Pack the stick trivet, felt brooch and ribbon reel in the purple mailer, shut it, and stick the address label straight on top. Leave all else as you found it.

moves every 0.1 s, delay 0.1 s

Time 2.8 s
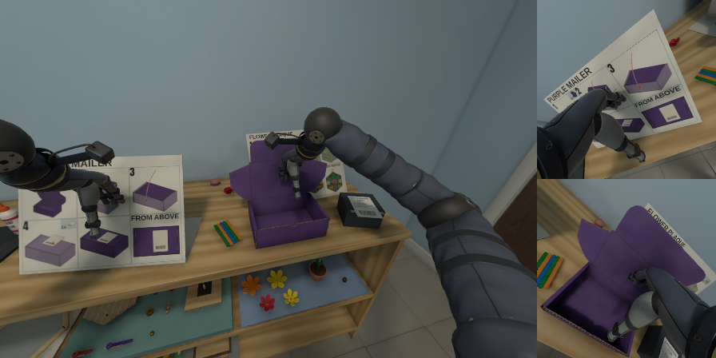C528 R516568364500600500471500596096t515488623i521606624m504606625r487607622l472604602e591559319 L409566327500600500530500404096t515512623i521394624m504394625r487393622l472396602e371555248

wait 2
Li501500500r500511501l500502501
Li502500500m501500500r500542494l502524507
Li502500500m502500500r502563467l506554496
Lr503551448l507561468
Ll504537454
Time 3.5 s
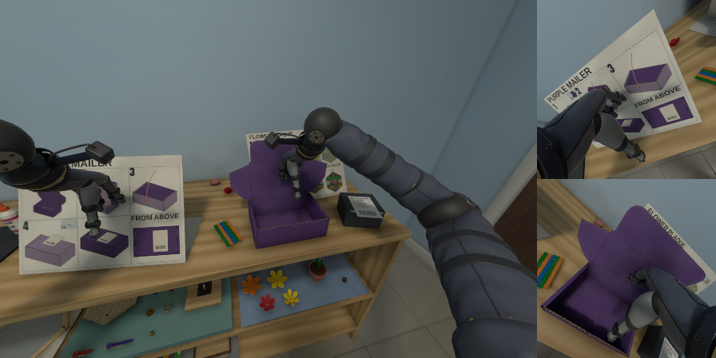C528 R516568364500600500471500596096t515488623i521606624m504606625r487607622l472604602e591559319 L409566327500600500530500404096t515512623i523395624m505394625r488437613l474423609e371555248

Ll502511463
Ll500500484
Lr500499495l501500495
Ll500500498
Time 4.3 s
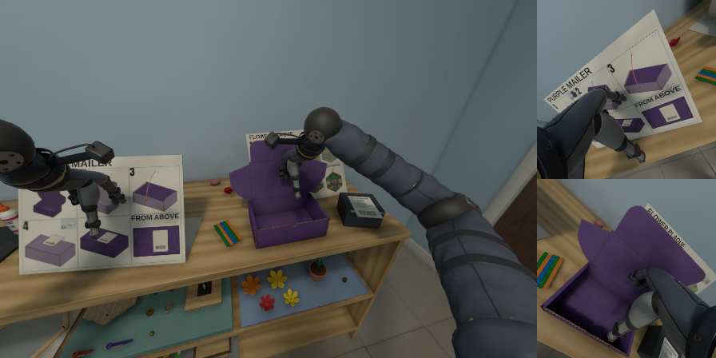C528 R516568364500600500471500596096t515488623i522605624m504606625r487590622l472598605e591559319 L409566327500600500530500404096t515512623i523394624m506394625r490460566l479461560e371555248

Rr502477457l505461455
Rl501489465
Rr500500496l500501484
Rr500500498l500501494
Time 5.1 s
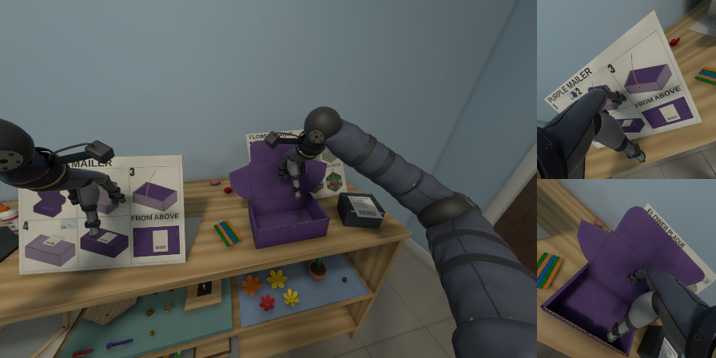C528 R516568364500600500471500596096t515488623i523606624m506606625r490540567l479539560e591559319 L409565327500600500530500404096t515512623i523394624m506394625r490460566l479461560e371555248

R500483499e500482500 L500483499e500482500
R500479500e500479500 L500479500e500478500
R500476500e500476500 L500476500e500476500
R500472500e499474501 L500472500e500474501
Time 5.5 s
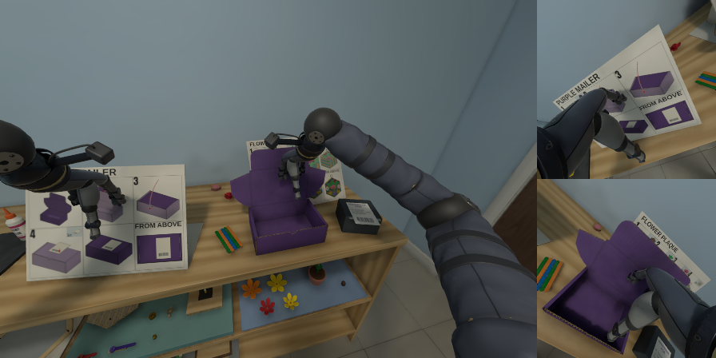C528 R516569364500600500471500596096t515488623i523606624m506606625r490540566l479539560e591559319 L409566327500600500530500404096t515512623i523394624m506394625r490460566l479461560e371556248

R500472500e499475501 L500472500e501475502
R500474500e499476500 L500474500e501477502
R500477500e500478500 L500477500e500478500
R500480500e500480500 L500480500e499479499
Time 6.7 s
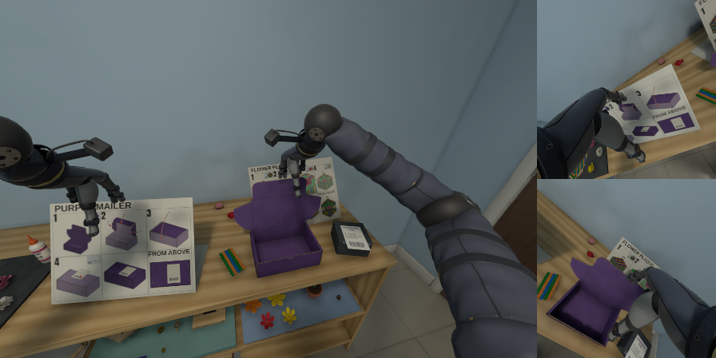C528 R516567364500600500471500596096t515488623i523606624m506606625r490540566l479539560e591558319 L409564327500600500530500404096t515512623i523394624m506394625r490460566l479461560e371555249

R500476500e500477500 L500476500e500477500
R500477500e500478500 L500477500e500478500
R500480500e500480500 L500480500e500480500
R500481500e500481500 L500481500e500481500
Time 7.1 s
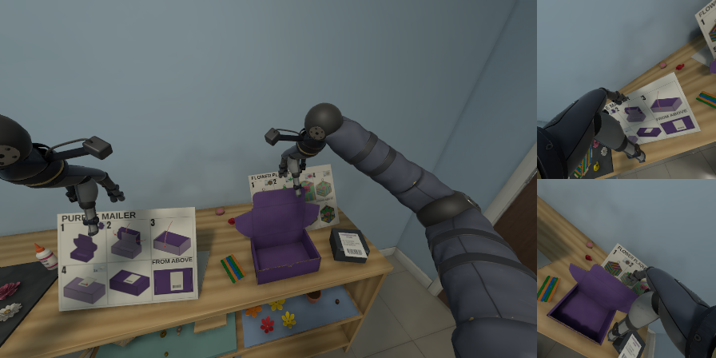C528 R516566364500600500471500596096t515488623i523606624m506606625r490540566l479539560e591558320 L409564327500600500530500404096t515512623i523394624m506394625r490460566l479461560e371554249

R500481500e500481500 L500481500e500481500
R500481499e500481500 L500481500e500481500
R500481499e500481500 L500481499e500481500
R500479500e500479500 L500479499e500479500
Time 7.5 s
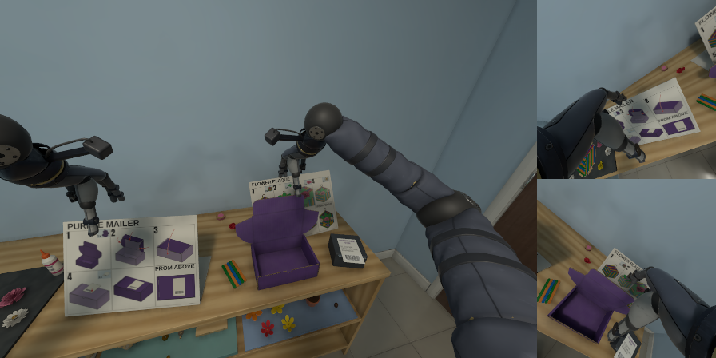C528 R516566364500600500471500596096t515488623i523606624m506606625r490540566l479539560e591558319 L409564327500600500530500404096t515512623i523394624m506394625r490460566l479461560e371554249

R500478500e500478500 L500478500e500478500
R500480500e500479500 L500480500e499478499
R500483500e502480499 L500483500e499480498
R500487500e502484499 L500487500e499485499
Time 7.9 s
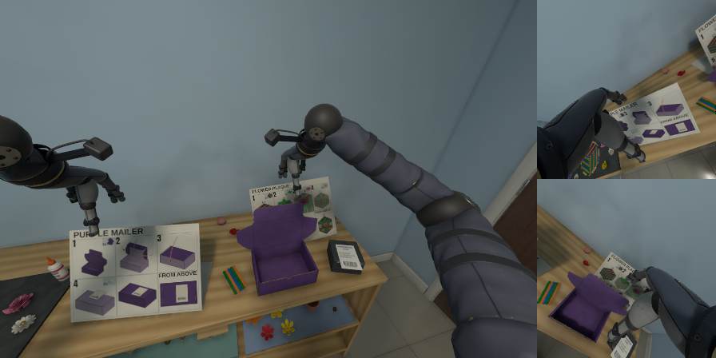C528 R516567364500600500471500596096t515488623i523606624m506606625r490540566l479539560e591559319 L409564327500600500530500404096t515512623i523394624m506394625r490460566l479461560e371555248

R500492500e501491500 L500492500e500491500
R500497500 L500496500
L500499500
hold
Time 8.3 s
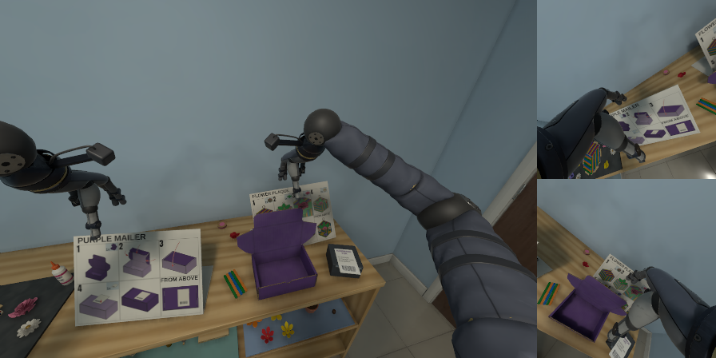C528 R516569364500600500471500596096t515488623i523606624m506606625r490540566l479539560e591559319 L409566327500600500530500404096t515512623i523394624m506394625r490460566l479461560e371556248

hold
hold
R500503498t500507501i500489501m500493500
R500509497501500500500t500512501i500485501m500488500
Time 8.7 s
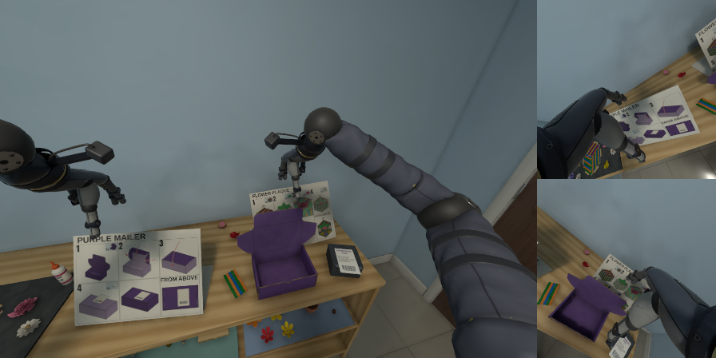C528 R516569364500600500471500596096t515488623i523605624m506606625r490540566l479539560e591559319 L409566327500600500530500404096t515512623i523394624m506394625r490460566l479461560e371555248

R501518496502500500500t500512501i501487500m500488500
R501527494502501501500t500513500i501489500m500488500
R502537491503501501500t500512500i500488500m500488500
R502545489504501501500t500513500i500487500m500488500
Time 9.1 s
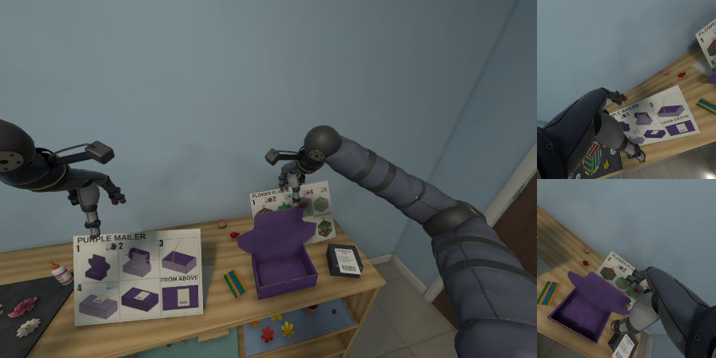C528 R516578362499600503472497596070t515504624i524587625m506590625r490540566l479539560e594563317 L409566327500600500530500404096t515512623i523394624m506394625r490460566l479461560e371555248

R502550487504501501500t500512500i500488500m500488500
R502552487504501502500t500511500i500488500m500488500
R502554487505501502500t500510500i500495500m500488500e515519484
R502554487505501501500t500509500i500495500m500495500e513518485
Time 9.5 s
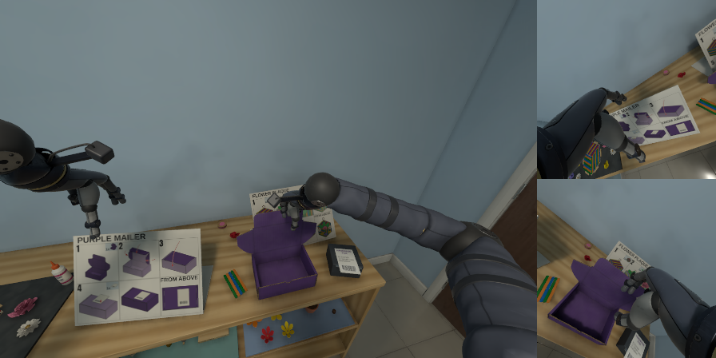C528 R517600357497600509473491596040t515518624i524571625m506575625r490540566l479539560e601573312 L409566327500600500530500404096t515512623i523394624m506394625r490460566l479461560e371555248

R502553486505501501500t500503500i500497500m500495500e509520486
R501553486504501502500t500503500m500497500e508521486
R502554487504501502500t500502499m500497499e506521486
R502554487505501501500t501511498i499495499m500494498r500500498l500501498
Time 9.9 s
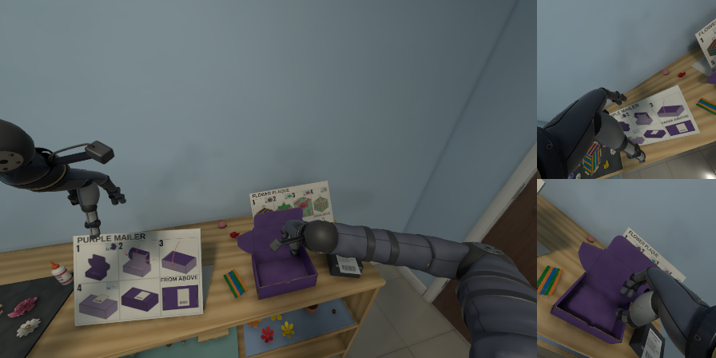C528 R518623351496599516475483595029t515524624i524567625m506568625r490540566l479539560e606581305 L409566327500600500530500404096t515512623i523394624m506394625r490460566l479461560e371555248

R502552487505501501500t500503500i500498500m500498500r500500499l500500499
R501548488504501501500t500507499i500496499m500496499r500500498l500500498
R501540491504501501500t499496501i500503500m500502501r500500501l500500501
R501531492503501501500
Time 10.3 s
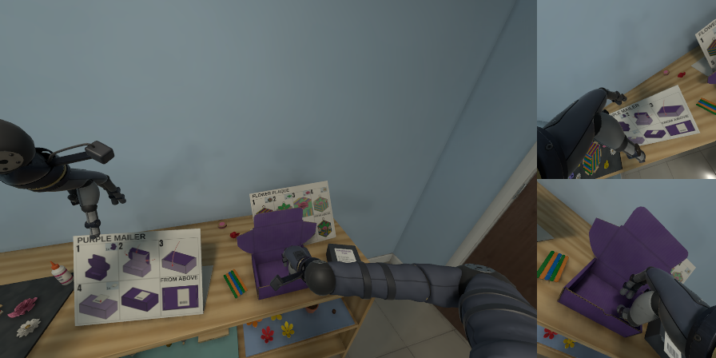C528 R519645346495597522477477595018t515531623i524564625m506564624r490540565l479539558e607591300 L409566327500600500530500404096t515512623i523394624m506394625r490460566l479461560e371555248

R501521495t500495501i500503501e499507496
R501513497501500500500
R500505499
hold
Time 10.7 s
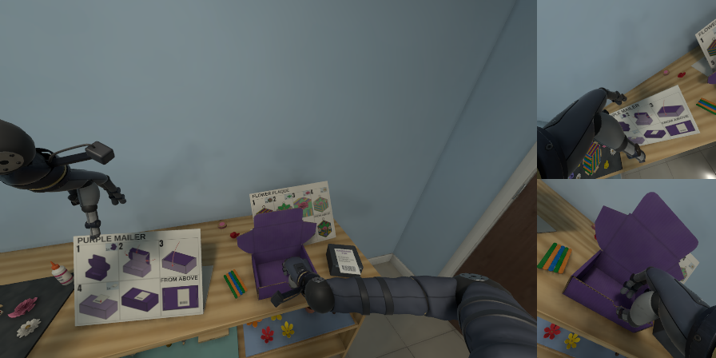C528 R519654345494597525477474594025t515527624i523567626m506567625r490540566l478539559e606596297 L409566327500600500530500404096t515512623i523394624m506394625r490460566l479461560e371555248

hold
hold
R500506502
R500513504
R499519505
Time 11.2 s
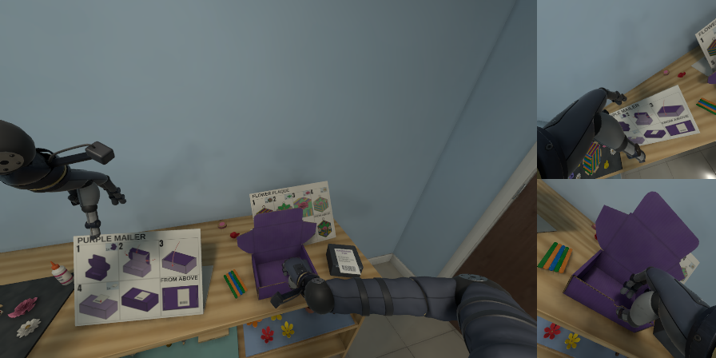C528 R519654345494597525477474594025t515527624i523567626m506567625r490540566l478539559e606596297 L409566327500600500530500404096t515512623i523394624m506394625r490460566l479461560e371555248

R499521506
R499519505
R499515504
R500509502
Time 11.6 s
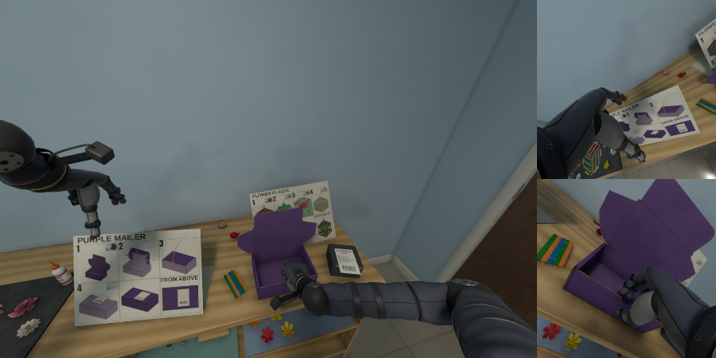C528 R518663347494597525477474594025t515527624i523567626m506567625r490540566l478539559e604600296 L409566327500600500530500404096t515512623i523394624m506394625r490460566l479461560e371555248

hold
hold
Rt500505500i500495500m500496500
Rt500506500i500494500m500495500
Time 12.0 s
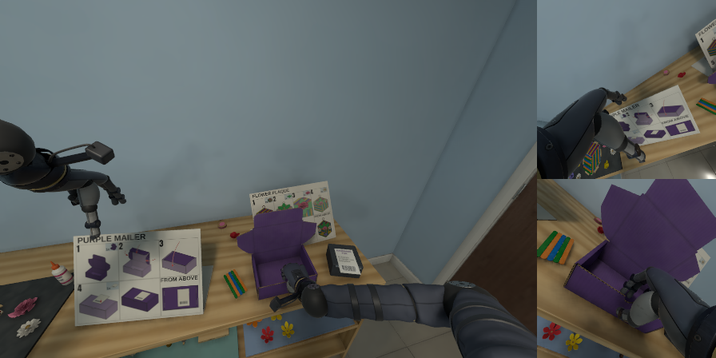C528 R518665348494597525477474594025t515527624i523567626m506567625r490540566l478539559e603601296 L409566327500600500530500404096t515512623i523394624m506394625r490460566l479461560e371555248

Ri500494500
Rt500505500i500494500m500495500
Rt500504500i500494500m500495500
Rt500504500i500494500m500495500
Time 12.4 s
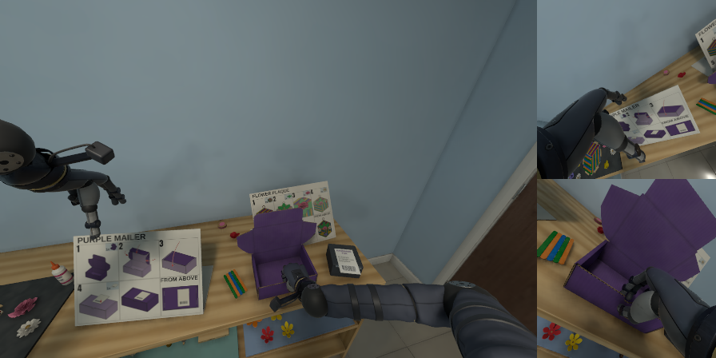C528 R518665348494597525477474594011t515533624i524559626m506560625r490540566l478539559e603601296 L409566327500600500530500404096t515512623i523394624m506394625r490460566l479461560e371555248

Rt500504500i500493500m500495500
Rt499500500i500494499m500495500
Rt500499500m500495500
Rt500502499m500500499
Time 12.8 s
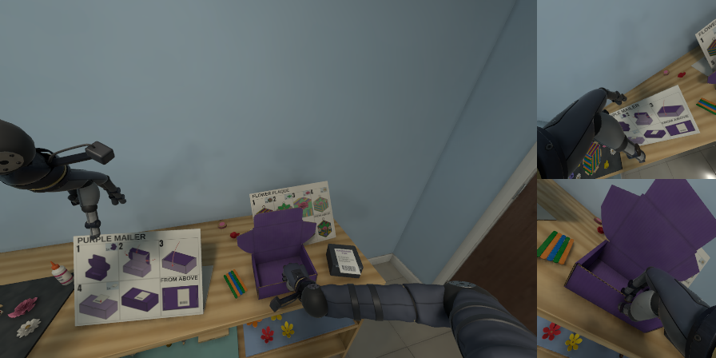C528 R518665348494597525477474594003t515536625i524552626m506554625r490540566l478539559e603601296 L409566327500600500530500404096t515512623i523394624m506394625r490460566l479461560e371555248

Rt501511497i499496499m500498498r500500499l501500499
Rt502518494i498492498m500495497r500500497l501500497
Rt502521492i497489496m500493496
R502500499r500500497l501500497
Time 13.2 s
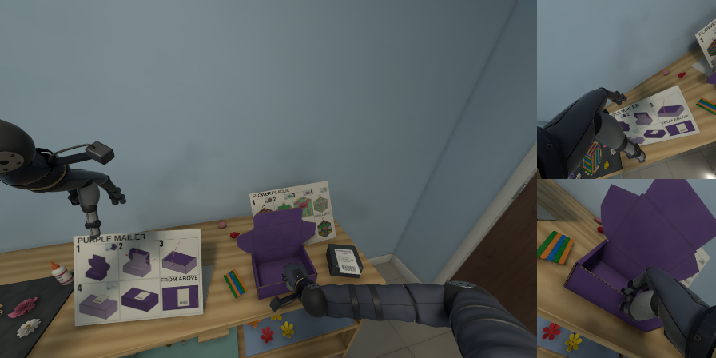C528 R518665348494597525477474594000t515538624i524552626m506553624r490540564l479539558e603601296 L409566327500600500530500404096t515512623i523394624m506394625r490460566l479461560e371555248

R505499498i497488495m499492496r500500497l501500498
R510499496l500500498
R514500495i497490496r500500497l500500498
R515500494l500500498e512490495
